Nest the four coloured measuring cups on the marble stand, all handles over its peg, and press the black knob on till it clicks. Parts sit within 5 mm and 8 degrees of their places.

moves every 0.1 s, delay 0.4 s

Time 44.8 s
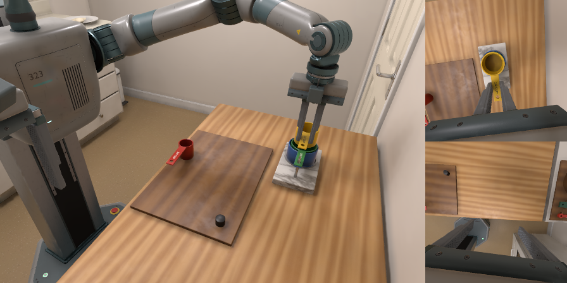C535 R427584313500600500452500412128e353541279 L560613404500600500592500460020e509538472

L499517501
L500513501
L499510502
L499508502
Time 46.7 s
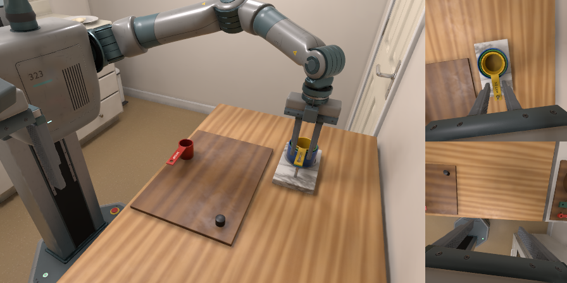C535 R427584313500600500452500412128e353541279 L560626404500600500592500460033e511544473

L455495504500539500500
L459498503500543501500
L460499503500544501500
L461499503500544501500
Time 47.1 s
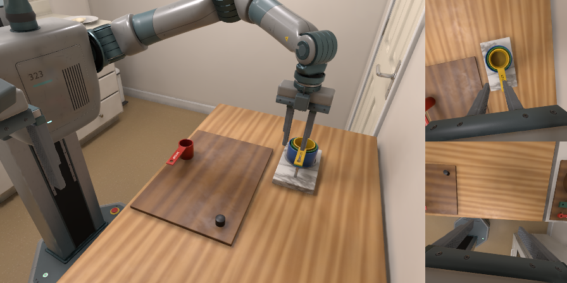C535 R427584313500600500452500412128e353541279 L552617404500600500588500452037e509536477

L461499503500544500500e500499511
L461499504500544500500e500500509
L460499504500544501500e500500508
L460499504500544501500
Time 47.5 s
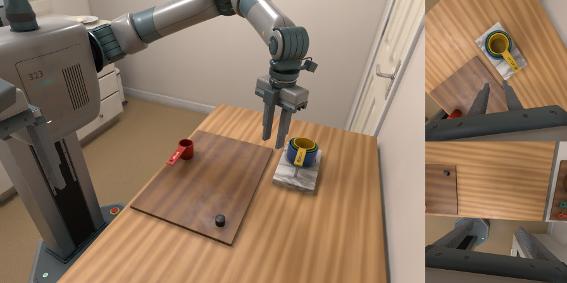C535 R427584313500600500452500412128e353541279 L537616405500600500556500417037e508534484

L461499503500544501500
L461499503500544501500
L461500503500545500500
L460500503500545500500
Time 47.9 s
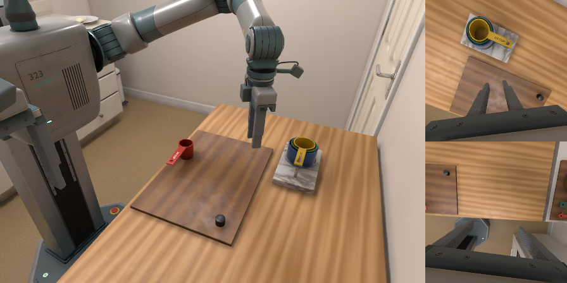C535 R427584313500600500452500412128e353541279 L524616406501600500507500400037e508533488

L460499503500544500500e501502500
L461499504500544501500e501502498
L461499504500544501500e501502497
L461500504500544501500e501504495
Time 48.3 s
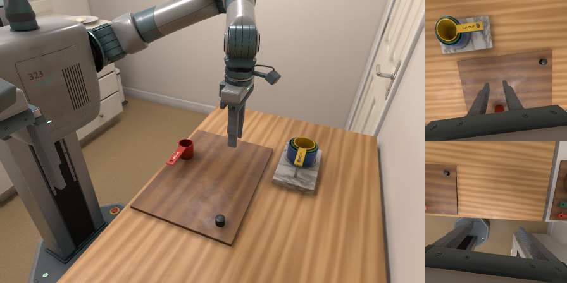C535 R427584313500600500452500412128e353541279 L513616406500600500463500407037e509534490

L461500503500544501500e501503493
L461501503500544501500e502505491
L461503503500544500500
L460507504500544500500
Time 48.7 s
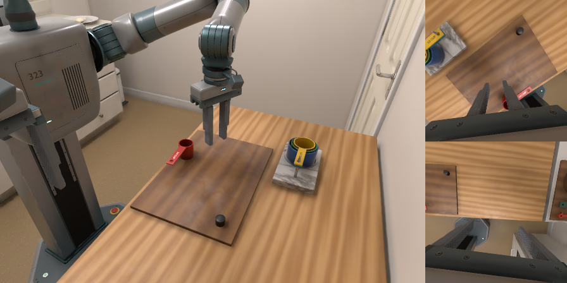C535 R427584313500600500452500412128e353541279 L498616407501600500417500444037e509534491

L460511504500542500500
L465518503500532501500
L472523503500520501500
L483518502500510501500
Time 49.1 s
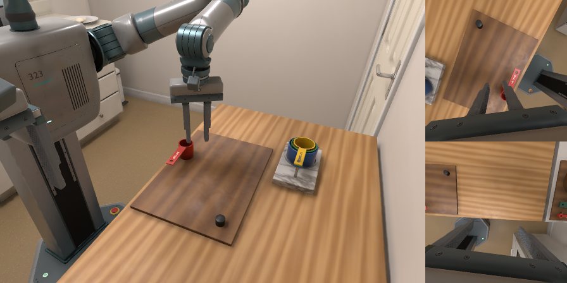C535 R427584313500600500452500412128e353541279 L485616408500600500400500492037e509535488

L491510502
hold
hold
hold
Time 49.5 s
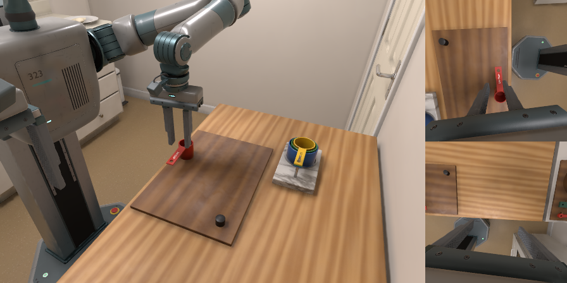C535 R427584313500600500452500412128e353541279 L473622409500600500405500532037e510539483

hold
L500509501e501504498
L500518501
L500520502
